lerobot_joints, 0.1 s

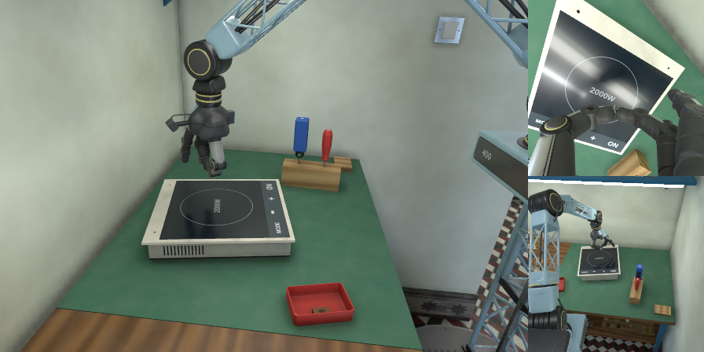R joints -10 49 -25 85 20 47 39, 829 -105 164, 4 -8 -100, 52 -85 9, 1, tips 0 -14 159, 30 95 176, 0 10 160, -30 95 176. Torso joints 563. Base. Camera 685 741 557, 0 -90 -43, -100 -2 4
{"j1.pos": -9.9, "j2.pos": 49.2, "j3.pos": -25.3, "j4.pos": 85.3, "j5.pos": 20.1, "j6.pos": 47.5, "j7.pos": 38.5, "grip.pos": 1, "thumb_x.pos": 0.0, "thumb_y.pos": -14.3, "thumb_z.pos": 158.6, "index_x.pos": 30.3, "index_y.pos": 94.8, "index_z.pos": 175.9, "middle_x.pos": 0.0, "middle_y.pos": 10.1, "middle_z.pos": 160.4, "ring_x.pos": -30.3, "ring_y.pos": 94.9, "ring_z.pos": 175.7, "t1.pos": 562.7, "forward.pos": 0.0, "left.pos": 0.0, "turn_left.pos": 0.0}

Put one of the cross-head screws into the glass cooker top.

{"j1.pos": -12.7, "j2.pos": 53.0, "j3.pos": -25.3, "j4.pos": 79.7, "j5.pos": 20.5, "j6.pos": 49.6, "j7.pos": 43.8, "grip.pos": 0, "thumb_x.pos": 0.0, "thumb_y.pos": -9.6, "thumb_z.pos": 156.0, "index_x.pos": 30.3, "index_y.pos": 94.4, "index_z.pos": 176.1, "middle_x.pos": 0.0, "middle_y.pos": 3.8, "middle_z.pos": 156.4, "ring_x.pos": -30.3, "ring_y.pos": 94.9, "ring_z.pos": 175.6, "t1.pos": 562.7, "forward.pos": 0.0, "left.pos": 0.0, "turn_left.pos": 0.0}
